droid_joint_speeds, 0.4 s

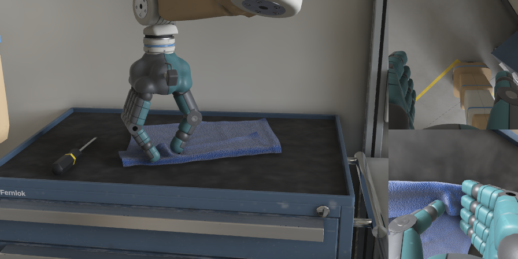R joints -13 66 98 68 -84 -67, 307 -564 34, -6 5 -100, 34 94 3, 29, tips 0 -29 181, 43 26 184, 14 26 184, -14 26 184, -43 26 184. L joints 49 13 56 15 -104 97, 652 241 98, 0 0 -100, 0 -100 0, 156, tips 0 97 180, 43 -93 183, 14 -93 183, -14 -93 183, -43 -93 183. Torso joints 728. Camera -586 -41 407, 79 -53 -32, -57 -82 -3

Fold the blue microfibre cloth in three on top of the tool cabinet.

[0.00, 0.00, 0.00, 0.00, 0.00, 0.00, 0.90, 0.000, 0.020, -0.001, 0.000, -0.017, 0.000, 0.000, -0.017, 0.000, 0.000, -0.017, 0.000, 0.000, -0.017, 0.000, 0.00, 0.00, 0.00, 0.00, 0.00, 0.00, 0.00, 0.000, 0.000, 0.000, 0.000, 0.000, 0.000, 0.000, 0.000, 0.000, 0.000, 0.000, 0.000, 0.000, 0.000, 0.000, 0.000]
